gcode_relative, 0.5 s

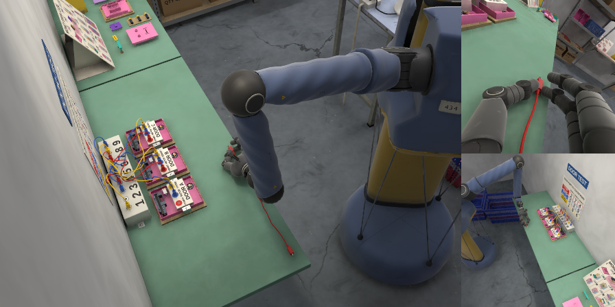R 133 -782 20, -77 -49 -41, -64 64 43, 8, tips 0 -9 172, 15 27 178, -15 16 177. Base. Camera 1211 -521 1375, -61 -15 -78, -14 99 -8

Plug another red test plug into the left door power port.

G91 G1 X11.3 Y-6.8 Z41.6 A-0.2 B-7.3 C-5.7 S0.0
